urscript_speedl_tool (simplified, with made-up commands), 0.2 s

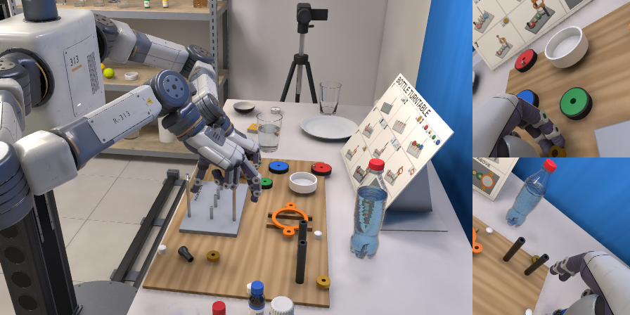R -23 477 775, 0 100 0, 98 0 -18, 96, tips 15 -12 123, 24 105 124, 6 106 125, -10 40 66, -22 39 60. L 25 664 1171, 0 100 0, -99 0 -17, 11, tips 14 -33 125, 24 -59 126, 6 -60 126, -10 -40 66, -22 -39 59. Camera 689, 0 46 89, 100 0 0

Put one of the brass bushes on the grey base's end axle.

right: speedl(in_tool([0.000, 0.000, 0.000, 0.00, 0.00, 0.00]), a=5)
right: rq_move(0)
right: set_thumb([0.000, 0.000, 0.000])
right: set_index([0.000, 0.000, 0.000])
right: set_middle([0.000, 0.000, 0.000])
right: set_ring([0.000, 0.000, 0.000])
right: set_little([0.000, 0.000, 0.000])
left: speedl(in_tool([0.000, 0.000, 0.000, 0.00, 0.00, 0.00]), a=5)
left: rq_move(255)
left: set_thumb([0.004, -0.020, -0.005])
left: set_index([0.001, 0.012, -0.001])
left: set_middle([0.000, 0.011, 0.000])
left: set_ring([0.000, 0.000, -0.010])
left: set_little([0.000, 0.000, -0.010])
